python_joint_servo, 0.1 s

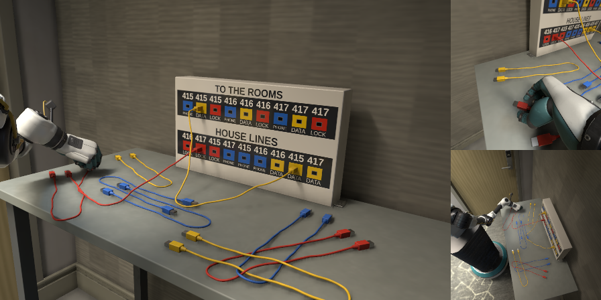R joints 28 -7 51 -57 -64 131, 608 -275 870, 58 -8 -81, -13 -99 0, 15, tips 15 26 124, 15 68 125, 6 43 74, -10 40 66, -21 39 59. Torso joints 438. Base. Camera -547 -392 1219, 93 -26 -26, -26 -97 3
arm.servo_j([0.494, -0.125, 0.898, -0.991, -1.115, 2.292])
arm.gripper.move(0.015)
arm.move_thumb(0.015, 0.026, 0.124)
arm.move_index(0.015, 0.068, 0.125)
arm.move_middle(0.006, 0.043, 0.074)
arm.move_ring(-0.010, 0.040, 0.066)
arm.move_little(-0.021, 0.039, 0.059)
torso.move(0.438)
base.move(0.000, 0.000, 0.000)

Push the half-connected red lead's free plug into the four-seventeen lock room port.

arm.servo_j([0.495, -0.123, 0.876, -0.996, -1.104, 2.310])
arm.move_thumb(0.015, 0.025, 0.124)
arm.move_middle(0.006, 0.044, 0.074)
